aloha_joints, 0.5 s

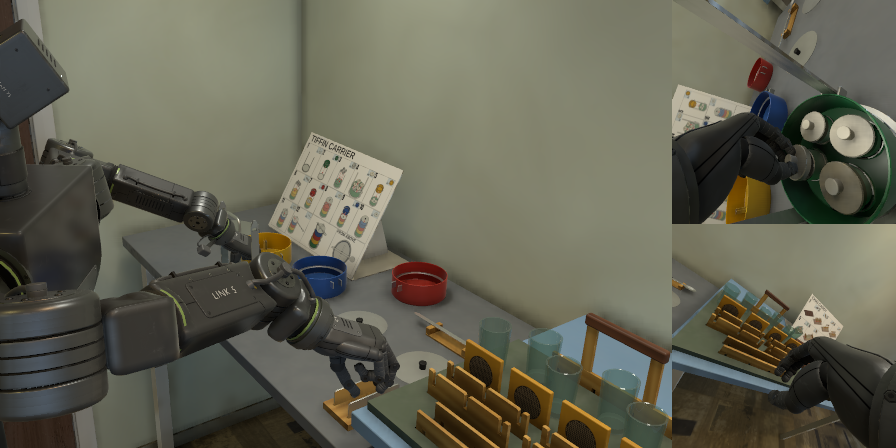R joints 120 49 -120 120 54 -52 76, 544 -141 281, 20 4 -98, 96 21 21, 19, tips 13 24 105, 20 55 106, 6 55 106, -8 33 56, -18 33 50. L joints 101 120 -126 108 50 -33 11, 291 603 67, -6 29 -95, -99 -13 3, 7, tips 13 -29 105, 20 -49 106, 5 -50 106, -9 -34 51, -18 -34 46. Torso joints 745. Base. Camera 503 -918 820, 0 93 -38, 100 1 2
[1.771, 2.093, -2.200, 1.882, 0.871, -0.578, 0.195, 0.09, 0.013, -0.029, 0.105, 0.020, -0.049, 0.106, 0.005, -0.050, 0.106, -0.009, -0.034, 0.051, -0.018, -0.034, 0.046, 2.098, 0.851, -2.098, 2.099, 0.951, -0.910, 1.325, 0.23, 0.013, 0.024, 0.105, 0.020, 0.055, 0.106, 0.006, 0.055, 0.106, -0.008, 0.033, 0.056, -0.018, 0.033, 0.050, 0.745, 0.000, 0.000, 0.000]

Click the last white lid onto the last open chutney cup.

[1.781, 2.098, -2.234, 1.874, 0.844, -0.558, 0.209, 0.00, 0.013, -0.035, 0.103, 0.020, -0.045, 0.104, 0.005, -0.048, 0.105, -0.009, -0.034, 0.051, -0.018, -0.034, 0.046, 2.098, 0.851, -2.097, 2.099, 0.951, -0.910, 1.325, 0.23, 0.013, 0.024, 0.105, 0.020, 0.055, 0.106, 0.006, 0.055, 0.106, -0.008, 0.033, 0.056, -0.018, 0.033, 0.050, 0.745, 0.000, 0.000, 0.000]
